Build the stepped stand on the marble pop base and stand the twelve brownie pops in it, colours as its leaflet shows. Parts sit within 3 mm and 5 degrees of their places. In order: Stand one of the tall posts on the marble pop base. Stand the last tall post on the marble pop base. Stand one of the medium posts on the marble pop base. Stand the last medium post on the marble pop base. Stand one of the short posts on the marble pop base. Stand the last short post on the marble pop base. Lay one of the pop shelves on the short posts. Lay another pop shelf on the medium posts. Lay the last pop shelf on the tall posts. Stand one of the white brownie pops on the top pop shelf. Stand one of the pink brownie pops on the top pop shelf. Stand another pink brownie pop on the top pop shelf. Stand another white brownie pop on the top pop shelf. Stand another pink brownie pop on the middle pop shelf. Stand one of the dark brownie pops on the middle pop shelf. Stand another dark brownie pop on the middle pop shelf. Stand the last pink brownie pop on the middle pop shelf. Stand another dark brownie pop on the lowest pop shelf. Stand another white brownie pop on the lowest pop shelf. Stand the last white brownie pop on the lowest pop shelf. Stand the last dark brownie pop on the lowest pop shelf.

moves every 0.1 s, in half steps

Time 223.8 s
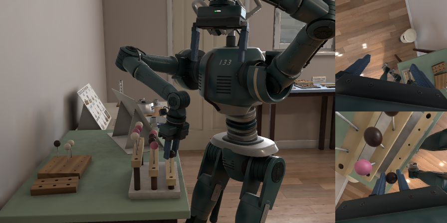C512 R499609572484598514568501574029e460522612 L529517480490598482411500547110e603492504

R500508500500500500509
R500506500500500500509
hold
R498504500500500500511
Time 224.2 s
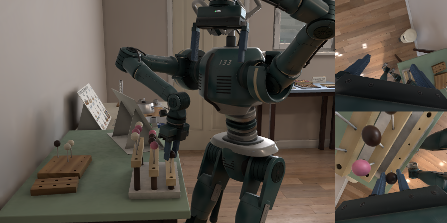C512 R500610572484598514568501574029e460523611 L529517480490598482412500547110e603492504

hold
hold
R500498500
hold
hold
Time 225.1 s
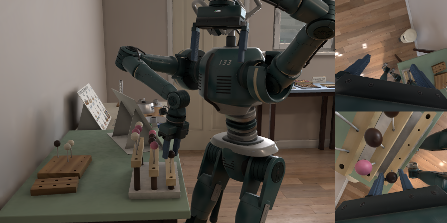C512 R499607572484598514568501574040e460522612 L529517480490598482412500547110e603492504

R496430501
R492410503e498442530
R485400506
R471398508500500500500
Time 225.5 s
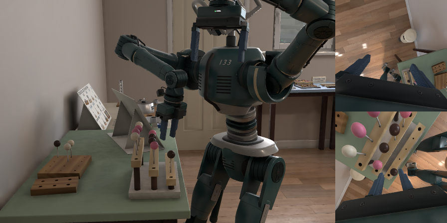C512 R497588572484598514568501574040e459512618 L529517480490598482412500547110e603492504

R458406512500500498500
R439420518498502498500
R422438523498502498500
R405464527498502498500
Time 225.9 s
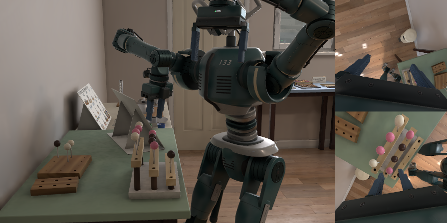C512 R486574575485598513568501573040e455505632 L529517480490598482412500547110e603492504

R397492528498502498500
R395516529496502497500
R399528530497502495500e476528567
R400534534e481528562
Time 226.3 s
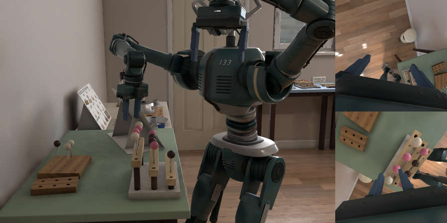C512 R462576582489599510569500572040e449510647 L529517480490598482412500547110e603492504

R400534536498502498500e484532558
R403536541496502497500e488532559
R405536543496502497500e491528559
R406536549496502497500
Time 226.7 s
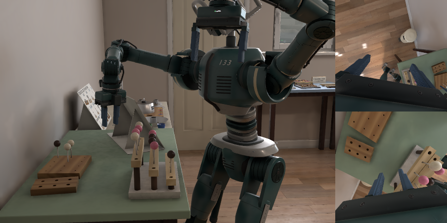C512 R442583590492599508570500571040e446517659 L529517480490598482411500547110e603492504

R408536551496502497500
R411536556496504497500
R413536558
R416536563496502497500
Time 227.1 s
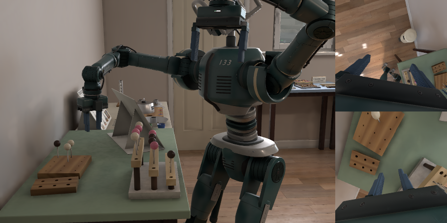C512 R423591602494600505571500570040e446523670 L529517480490598482412500547110e603492504

R420534565496502497500
R421534570496502497500e505518535
R424534568498502498500e505514525
R426534568496502497500
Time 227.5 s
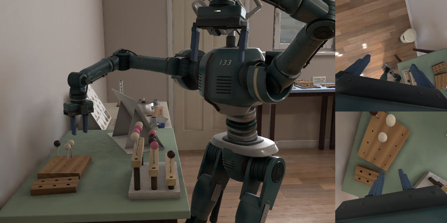C512 R407598615497600503572500569040e447528677 L529517480490598482412500547110e603492504

R428536568497502495500
R430536567
R435536561498502498500
R449534549
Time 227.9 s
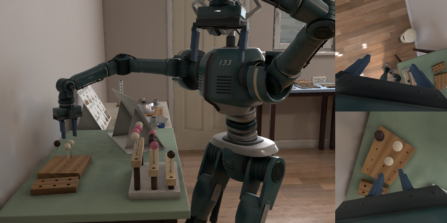C512 R392605629500600501573499568040e447533678 L529517480490598482412500547110e603492504

R463530533498500500500
R482518516
hold
R500500500
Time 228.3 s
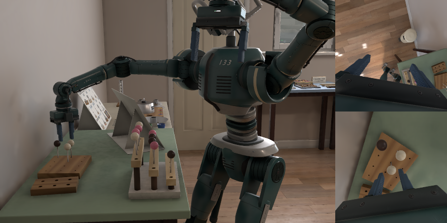C512 R389609632500600500573500568040e446535677 L529517480490598482412500547110e603492504

hold
R500504500
R500522498500502500500
R502540498
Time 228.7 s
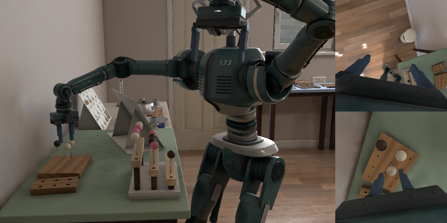C512 R389611631500600500574500568040e446536677 L529517480490598482411500547110e603492504

R502550498
R500546500
R500528502
R500510500
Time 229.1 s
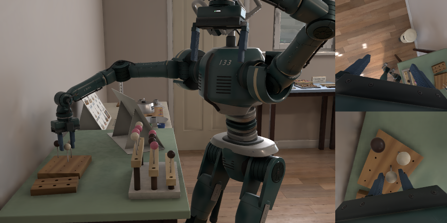C512 R389619632500600500574500567040e446540675 L529517480490598482412500547110e603492504

hold
R500500500500500500486
hold
hold
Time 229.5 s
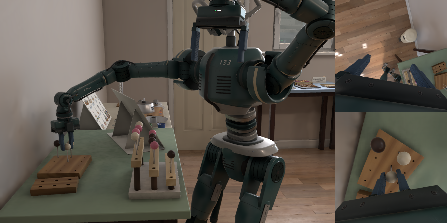C512 R389619631500600500574500568029e446540675 L529517480490598482412500547110e603492504

R500500500
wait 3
R500498500
R500494500
R500486500
R500478500
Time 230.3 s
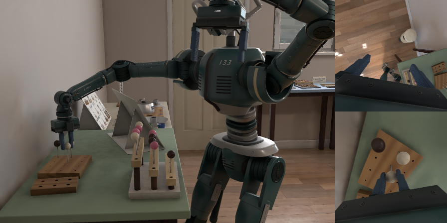C512 R389618632500600500574500568028e446539676 L529517480490598482411500547110e603492504

R500466500
R500458500
R503440496e503470508
R511426492e504464513
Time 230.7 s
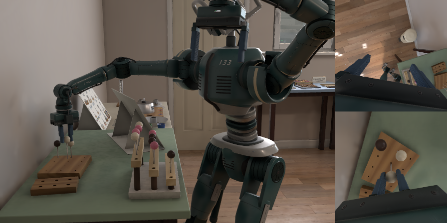C512 R389611632500600500574500568028e446535678 L529517480490598482411500547110e603492504

R523414481e506460515
R536412471500498500500
R550420459
R562428448498498498500
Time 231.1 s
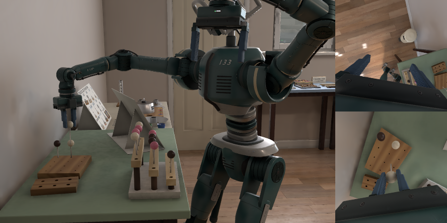C512 R397591626499600500573500568028e448528681 L529517480490598482412500547110e603492504

R571440441
R577450440498498498500
R582458437
R586464436e499476482
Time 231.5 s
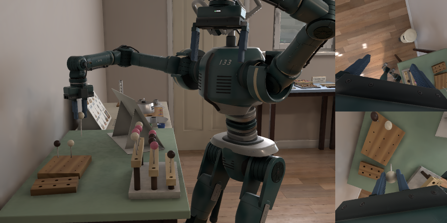C512 R412580614500600499572500569028e449523681 L529517480490598482411500547110e603492504

R588468434498498498500e499474478
R589468440e499476478
R591468446498498498500e499476476
R594466449498496498500
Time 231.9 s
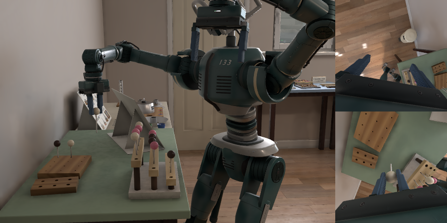C512 R431574602501600499572500570028e448518676 L529517480490598482411500547110e603492504

R598468453
R597468457498498498500
R600468462498498498500
R602468468
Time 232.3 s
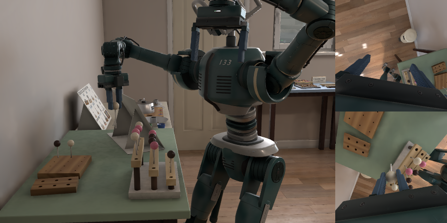C512 R452567593502600498570500571028e448513670 L529517480490598482411500547110e603492504

R605466473498498498500e509462467
R606470477498496498500e511462463
R606478479
R606492479498498498500
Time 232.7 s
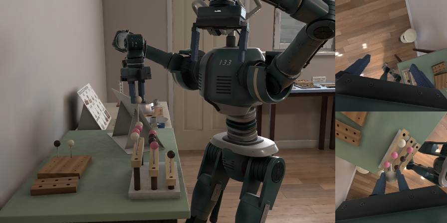C512 R474561589502600498569500572028e450506662 L529517480490598482411500547110e603492504

R600516482
R589540484498498498500
R573564486
R554580490500498498500e497514447
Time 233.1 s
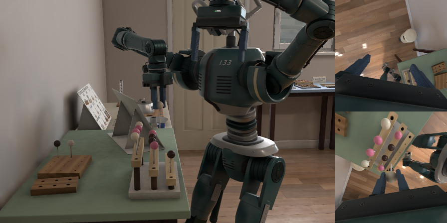C512 R491567586502600497569500573028e451504651 L529517480490598482411500547110e603492504

R537590493e497520451
R525590494
R517592496
R510590497
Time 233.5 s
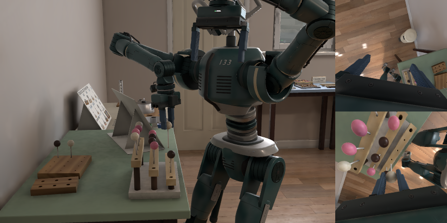C512 R498588584503600498568499573028e450510641 L529517480490598482412500547110e603492504

R504578499
R502558500
R500534500
hold
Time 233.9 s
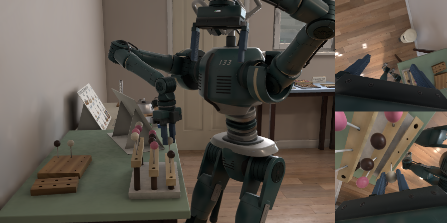C512 R499600584504600498568499573028e449517637 L529517480490598482412500547110e603492504

R500500500
hold
R500500500500500500496
R502506498500500500509
R505514495
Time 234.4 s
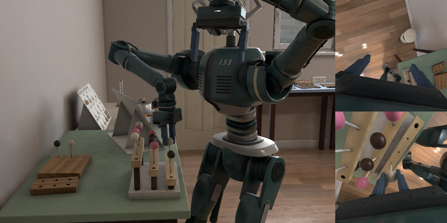C512 R499601584504600497568500573028e449518636 L529517480490598482412500547110e603492504

R503518496
R500518500500500500509
R500514502500500500509
R500512500
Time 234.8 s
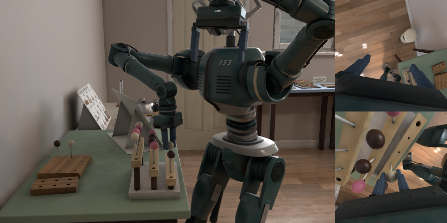C512 R500604584503600497568500573029e449520635 L529517480490598482411500547110e603492504

R500506500500500500509
hold
hold
R502506502e503496496
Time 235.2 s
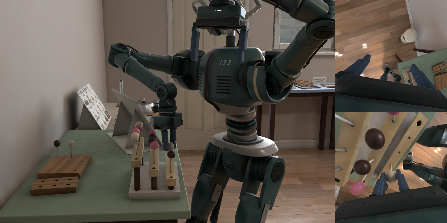C512 R500605584503600497568500573029e449520634 L529517480490598482411500547110e603492504

R504510503498500502500
R504512503
R502512500500500502509
R502514500
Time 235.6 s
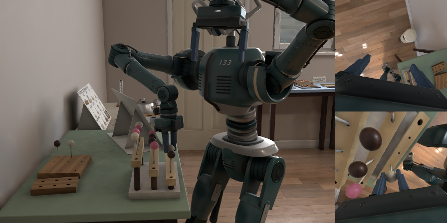C512 R500608584502600497568501573029e449520633 L529517480490598482411500547110e603492504

R500514500500500500509
R500510500
R500506502500500500509
R500504502
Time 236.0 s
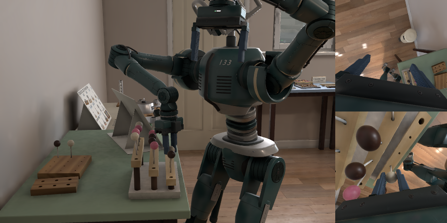C512 R500609584502600496568501574029e449521633 L529517480490598482412500547110e603492504

R500502500500500500511
hold
hold
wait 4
R500492500
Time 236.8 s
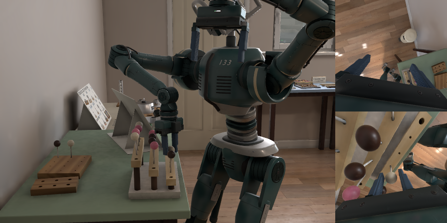C512 R500609584502600496568501574040e449522632 L529517480490598482411500547110e603492504

R500480502
R498454502
R495428503
R487406506
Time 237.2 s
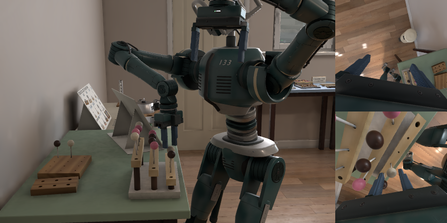C512 R500601585502600496568501573040e449517636 L529517480490598482411500547110e603492504

R476400513502500500500
R460402523502502500500e504452571
R445414533504502503500
R427436542504502503500
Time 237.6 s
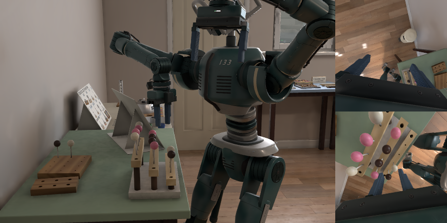C512 R492581589501600497568501573040e450507651 L529517480490598482412500547110e603492504

R412456548504502503500
R404480553504502503500
R399498556505502505500
R399516556505502505500e505528578
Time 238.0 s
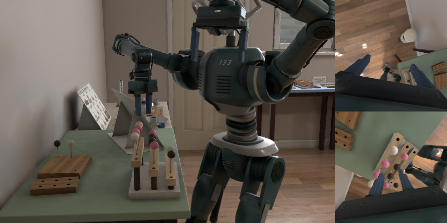C512 R473575599500600499569501572040e449511671 L529517480490598482412500547110e603492504

R401526557505502505500e508530570
R401532555505502505500e507534562
R403536555505502505500e508534554
R403538555503502505500e510532546
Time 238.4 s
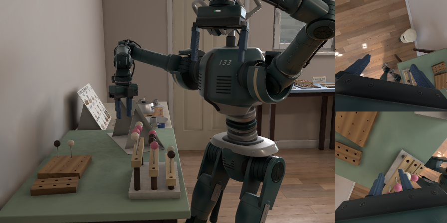C512 R455580609498600502570500571040e451518684 L529517480490598482412500547110e603492504

R403540555503504505500e510530542
R403538555505504505500e508524529
R403540555505502505500
R406538553503502505500
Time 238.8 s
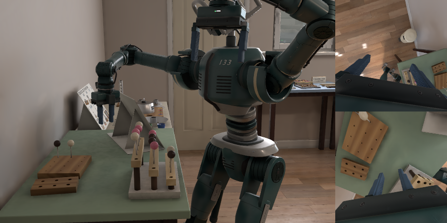C512 R433589621495600505571500570040e453524692 L529517480490598482412500547110e603492504

R406538553503502505500
R407538553503502505500
R407538553504502503500
R410538550504502503500
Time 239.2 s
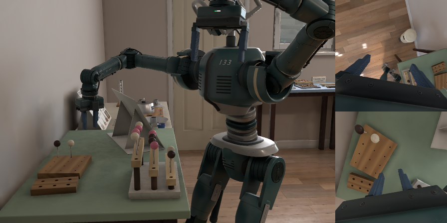C512 R413596632494600507572500569040e453528693 L529517480490598482412500547110e603492504

R410538550503502505500e490504482
R415538546503502505500
R419536543503502505500
R434536535
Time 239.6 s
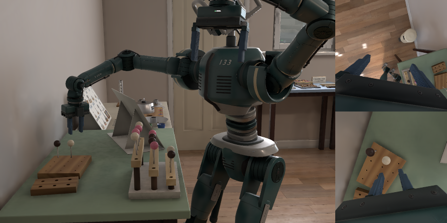C512 R395604642492599509574500568040e451530689 L529517480490598482412500547110e603492504

R454530524502500502500
R478518511
R492506503
R498500500
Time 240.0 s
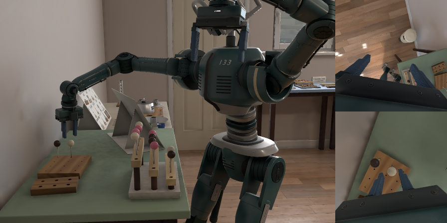C512 R389609645491599510573500568040e449532686 L529517480490598482412500547110e603492504

hold
R500504500
R502522500
R502540500
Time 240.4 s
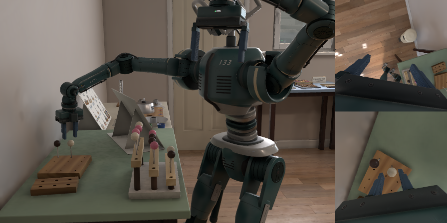C512 R389612645491599510574500568040e449532686 L529517480490598482411500547110e603492504

R500550500
R500546500
R500528500
R500510500500500502500
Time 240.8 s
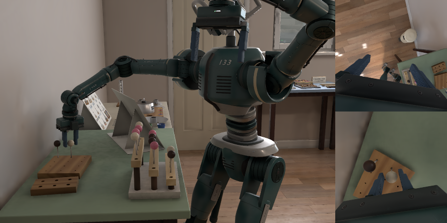C512 R389619645491599510574500568040e448536684 L529517480490598482412500547110e603492504

R500500500
R502500500500500500487
R500500500
hold
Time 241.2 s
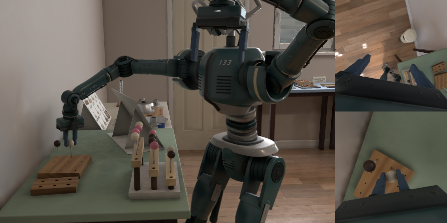C512 R389619645491599510574500568029e448536684 L529517480490598482412500547110e603492504

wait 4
R500498500
R500494500
R500486500
R500478500
